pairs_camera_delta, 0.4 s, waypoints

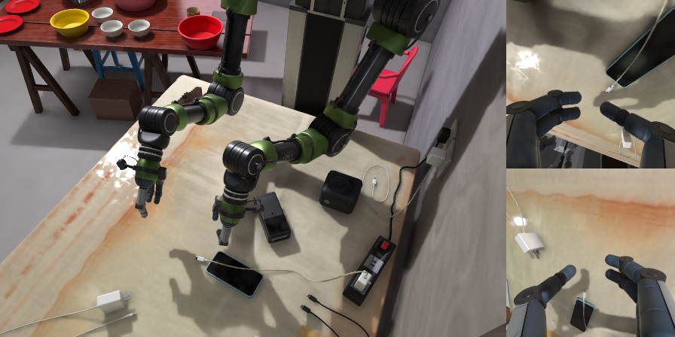R -284 100 996, -15 81 56, 15 -54 83, 42, tips 0 -30 146, 12 29 147, -12 29 146. L -92 155 974, -33 52 79, 5 84 -54, 24, tips 0 21 129, 12 -20 131, -12 -20 131. Base. Camera 1752, 1 -62 -78

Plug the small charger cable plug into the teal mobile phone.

R: position x=+0 y=+0 z=+0 rotation rx=+0.1 ry=+0.0 rz=-0.1 grip=+1 thumb thumb_x=+0 thumb_y=-1 thumb_z=+0 index index_x=+0 index_y=+0 index_z=+0 middle middle_x=+0 middle_y=+0 middle_z=+0 | L: position x=-25 y=+48 z=+9 rotation rx=-9.6 ry=+31.5 rz=+1.8 grip=+1 thumb thumb_x=+0 thumb_y=+0 thumb_z=+0 index index_x=+0 index_y=+0 index_z=+0 middle middle_x=+0 middle_y=+0 middle_z=+0 | base forward=+0 left=+0 turn_left=+0.0
